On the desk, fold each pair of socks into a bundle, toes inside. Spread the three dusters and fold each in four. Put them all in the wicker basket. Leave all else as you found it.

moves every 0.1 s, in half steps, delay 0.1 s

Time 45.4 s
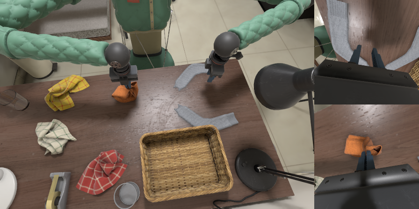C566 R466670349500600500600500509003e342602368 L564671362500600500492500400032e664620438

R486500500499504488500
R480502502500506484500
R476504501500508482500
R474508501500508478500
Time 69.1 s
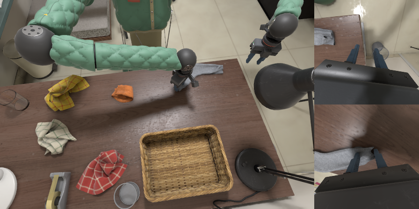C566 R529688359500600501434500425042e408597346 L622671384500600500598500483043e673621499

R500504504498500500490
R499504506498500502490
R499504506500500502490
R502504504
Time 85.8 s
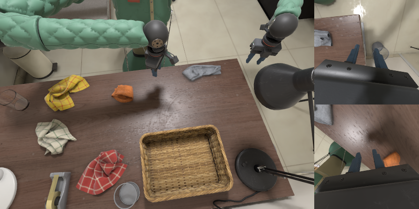C566 R496659361500600500465500406034e370588356 L622671384500600500598500483043e673621500

R449496492500488502500
R472496497
hold
R498498502500500500500
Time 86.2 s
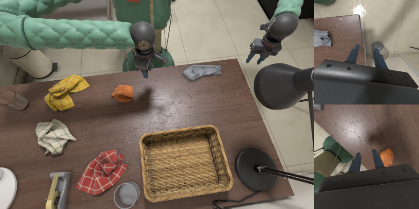C566 R489659360500600500471500404034e364589359 L622671384500600500598500483043e673621500

hold
R494498501 L496496502
R476498499500496500500 L488496501
R454498497500490500500 L480496502500498500500
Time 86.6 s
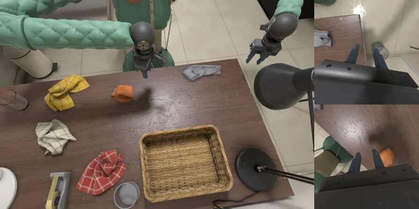C566 R487659360500600500472500404034e362589360 L622671384500600500598500483043e673621499

R430496496500484500500 L470496503500496500500
R414496494500482500500e423514538 L466496502500494500500
R400498493500480500500e408514550 L460496501500494500500
R394498492500478500500 L458496501500494500500
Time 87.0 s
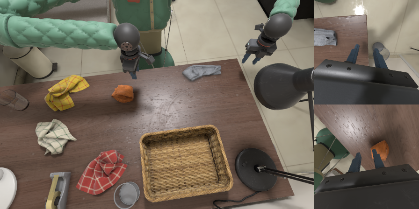C566 R470659358500600500484500401034e345592368 L615671384500600500599500486043e674621496

R392498494500476500500 L458498499500494500500
R392498494500476500500 L462498500500494500500
R392498492500478500500e415522571 L462496502500494500500
R396498492500478500500e423518572 L464496502500494500500
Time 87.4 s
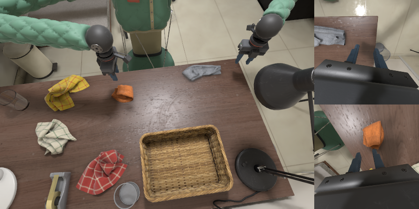C566 R447659356500600500502500400034e324597384 L607671384500600500600500491043e674621491

R394496492500478500500 L464496502500494500500
R392498492500476502500 L464498500500494500500
R392498494500476502500 L466498500500496500500
R394500494500476500500e443522580 L468498500500496500500
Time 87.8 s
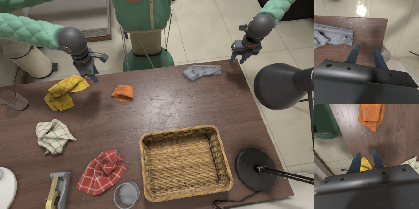C566 R425659355500600500519500402034e308603402 L599671384500600500600500495043e674621485

R396502496500476500500 L468498502500494500500
R396504498500476500500 L468500502
R393504500500476500500 L470504501500496500500
R391506500500476502500 L470504501500496500497
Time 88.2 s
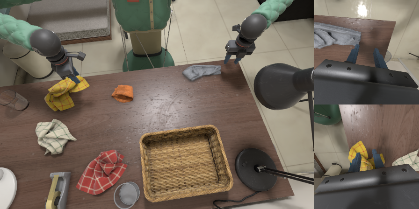C566 R402660354501600500536500407034e295609421 L593672384500600500600500498043e674621480

R393508502500476502500 L472504501500496500500
R397510504500476500500 L474506501498496500500
R403510505500478500500 L476508501498496500500
R407508504500480502500 L478506502500496500500
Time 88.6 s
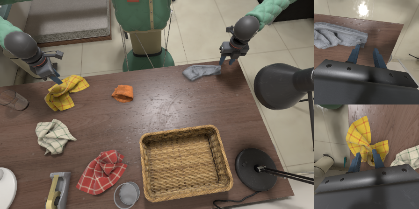C566 R380662354501600500552500415034e288616440 L587674384500600500600500501040e673622476

R423506503500482502500 L482504500500496500500
R443506504500486500500 L488504501
R470502503e497506512 Le499488490
R490498503 L500498502
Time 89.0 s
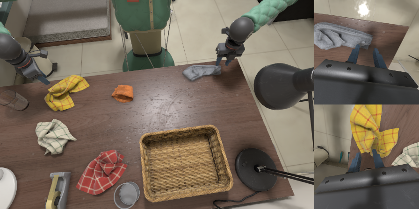C566 R368664354500600500560500420034e285619449 L584675384500600500600500503040e673621473

R500498502 L500496502
R498498500
L500496502
hold
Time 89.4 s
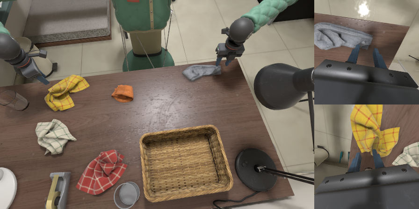C566 R368664354500600500560500420034e285619450 L584675384500600500600500503040e673621473

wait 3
Re501492494 Le499502492
Re501486494 L498498502e499496492
R500498502e501480494 L500500502e499486492
Re501476494 Le499480494
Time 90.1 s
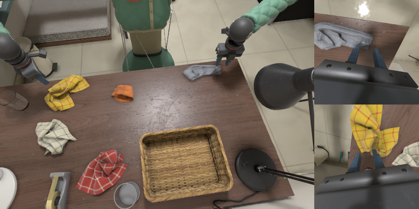C566 R368664354500600500560500420034e285616450 L584675384500600500600500503040e673620473

Re501474494 Le499476492
Re501470494 Le499474492
Re501466494 Le499472492
R500498502e501464494 Le499470490
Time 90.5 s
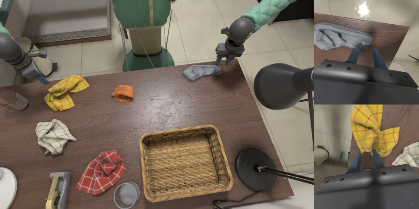C566 R368664354500600500560500420034e285610450 L584675384500600500600500503040e673614473

Re501466492 Le499472490
Re501468492 Le499474490
Re501472492 Le497474492
Re501472490 Le499476490
